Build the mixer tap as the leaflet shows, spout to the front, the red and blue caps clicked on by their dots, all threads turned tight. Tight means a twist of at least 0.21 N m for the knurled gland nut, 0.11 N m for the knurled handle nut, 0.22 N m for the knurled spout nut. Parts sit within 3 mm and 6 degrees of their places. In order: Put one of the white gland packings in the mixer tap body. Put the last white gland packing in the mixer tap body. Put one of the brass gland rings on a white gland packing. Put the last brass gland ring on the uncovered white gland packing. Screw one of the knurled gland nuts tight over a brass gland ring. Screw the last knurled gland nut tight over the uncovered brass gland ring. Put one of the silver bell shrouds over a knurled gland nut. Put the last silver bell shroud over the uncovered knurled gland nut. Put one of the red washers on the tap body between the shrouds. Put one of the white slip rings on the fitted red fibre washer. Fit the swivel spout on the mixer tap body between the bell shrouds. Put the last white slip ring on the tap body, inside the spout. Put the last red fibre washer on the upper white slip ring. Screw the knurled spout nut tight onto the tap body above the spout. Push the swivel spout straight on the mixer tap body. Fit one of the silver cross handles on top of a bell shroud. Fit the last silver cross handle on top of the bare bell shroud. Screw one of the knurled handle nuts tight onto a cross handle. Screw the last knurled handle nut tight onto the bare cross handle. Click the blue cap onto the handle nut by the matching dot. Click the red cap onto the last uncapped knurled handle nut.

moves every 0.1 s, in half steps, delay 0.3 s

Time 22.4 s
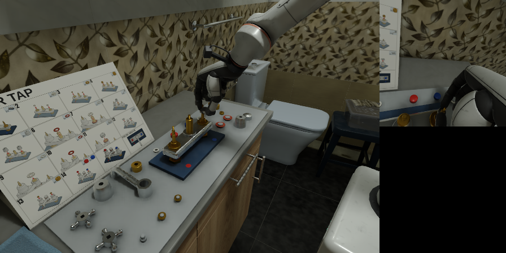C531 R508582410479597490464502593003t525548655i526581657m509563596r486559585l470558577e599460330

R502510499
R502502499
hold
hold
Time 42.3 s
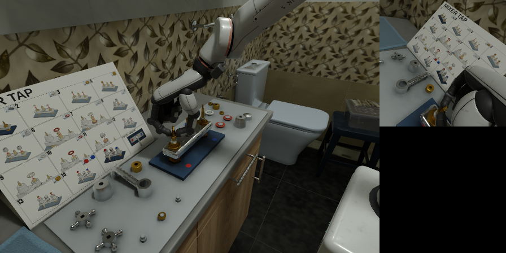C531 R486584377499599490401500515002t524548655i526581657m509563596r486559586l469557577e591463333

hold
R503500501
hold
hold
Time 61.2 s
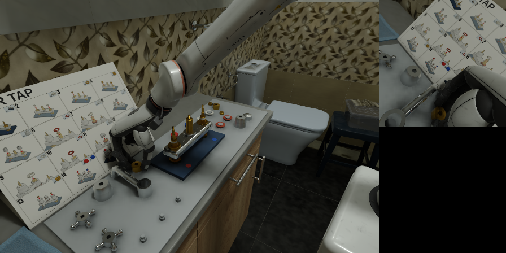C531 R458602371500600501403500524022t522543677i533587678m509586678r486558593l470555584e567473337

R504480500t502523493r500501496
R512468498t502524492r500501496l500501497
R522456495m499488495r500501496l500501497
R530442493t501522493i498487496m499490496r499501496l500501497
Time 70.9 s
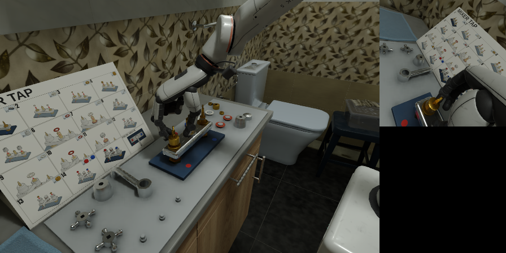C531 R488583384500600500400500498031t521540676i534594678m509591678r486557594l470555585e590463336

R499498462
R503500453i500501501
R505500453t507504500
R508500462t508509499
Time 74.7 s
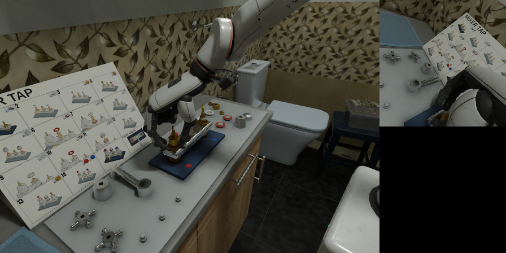C531 R488583369499600501400499498029t524542677i533592678m509592678r486557594l470555585e595461329

R504500570m499494498
R503502562m499491497
R497502547i499494499
R483500520i499491498m501500500
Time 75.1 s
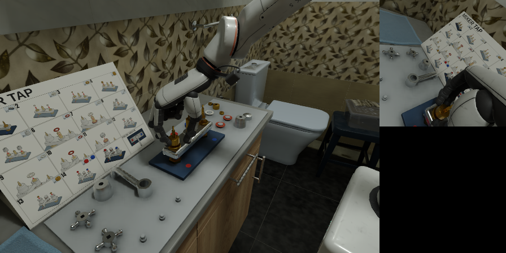C531 R489583376499600500400499498035t522540677i534595679m509599680r486557594l470555585e594461331

R470498493m500501501
R472498476i500499500
R488498468i500501500m500501500
R498498461
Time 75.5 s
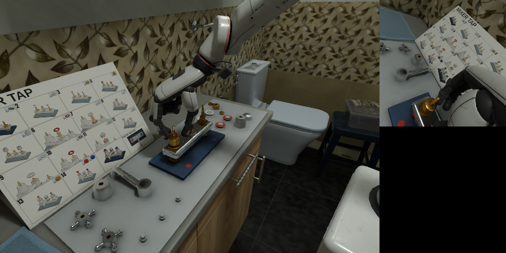C531 R485583383500600500400500498030t522540677i534591678m509592678r486557594l470555585e588464336

R503498453i500501500
R505498453t507505499
R507500461t508509499
R522498473t504508499
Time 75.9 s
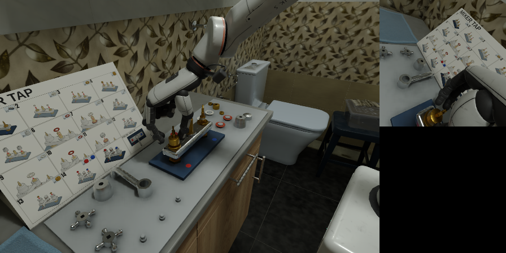C531 R484583376500600501400500498038t516533677i534592678m509593678r486557594l470555585e590463333

R537498485t500501500
R533498508t498499500
R517500529t498498500
R505500554
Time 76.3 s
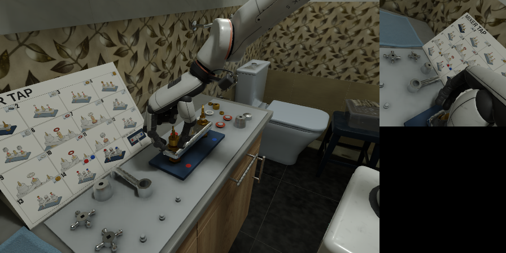C531 R488583369499600501400499498029t523543676i534592678m509593678r486557594l470555585e594461329

R504500570m499494499
R503502563m498491498
R498500548
R482500518i498491498m500500499
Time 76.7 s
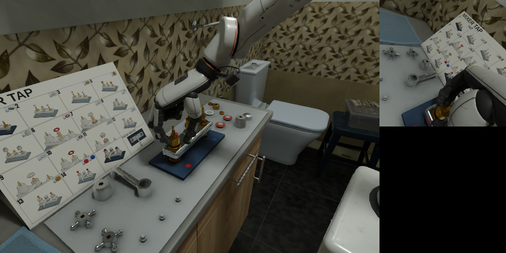C531 R489583378499600500400499497035t522541676i535598679m509596679r486557594l470555585e592462332

R469498491m501501500
R472498476i500499500
R487498471i500501500
R499498462
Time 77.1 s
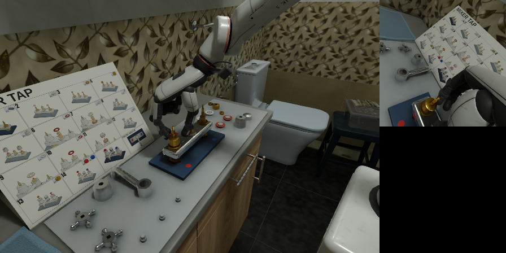C531 R485583383500600500400500498030t521541676i533591677m509592677r486557594l470555585e588464336

R503498453i500501500
R505500453t507504500
R508500460t508508499
R524498472t505508499
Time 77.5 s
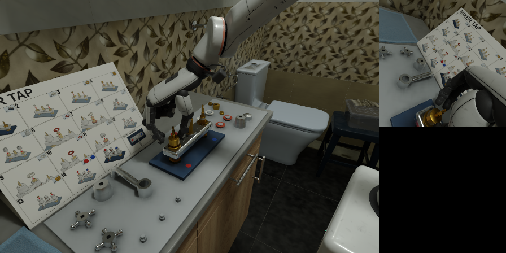C531 R484583377500600501400500498036t515535677i533592677m509592678r486557594l470555585e589463334

R537498485t500502500
R530498507t498499500
R517500529
R505500554t499499500
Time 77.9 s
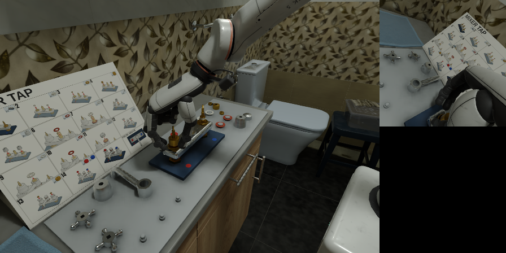C531 R488583369499600501400499498029t523542676i533592678m509592678r486557594l470555585e594461329

R503500571m498494498
R503502563m498491497
R500502547
R482500518i499492499m500500501
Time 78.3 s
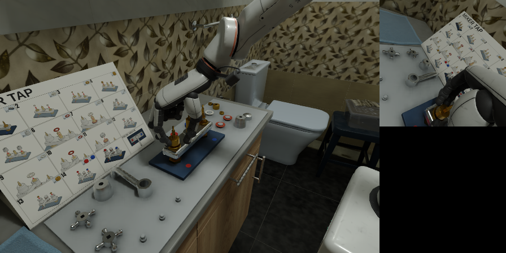C531 R489583378499600500400499497035t521540676i535598679m509595678r486557594l470555585e592462333

R467498492i499494499
R472498476i500499500
R490498472i500501500
R510498472
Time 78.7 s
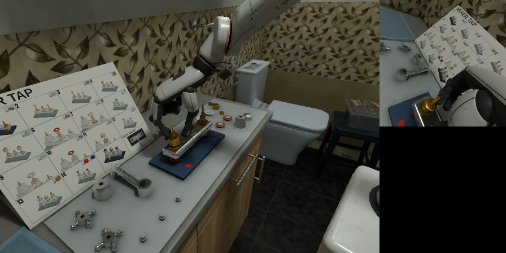C531 R485583383500600500400500498030t521540676i534591678m509592678r486557594l470555585e588464336

R520498474498496501500
R518498482498480501500t504502500
R508498494500468500500t503502500
R503498501500476500500t501501500
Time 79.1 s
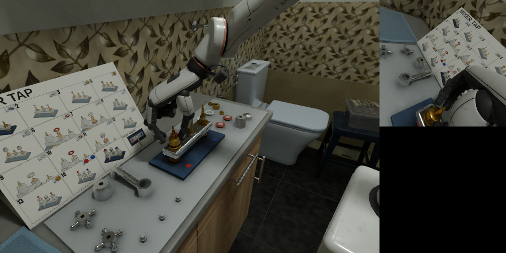C531 R486584378500600500400500497032t520539677i534592678m509592678r486557594l470555585e590463334

hold
Rt499500500
hold
R503500501500496500500
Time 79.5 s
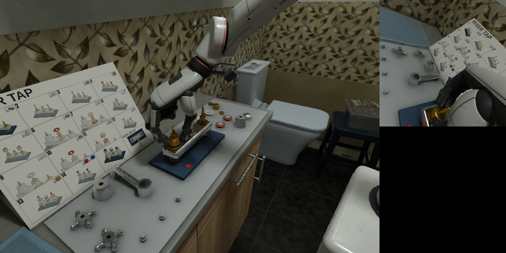C531 R486583377500600500402500481030t522541677i534592678m509592678r486557594l470555585e588464335

R503500501500480500500
R502498499500464500500
R502498499500456500500
R503500501500456500500
R503498501500474500500
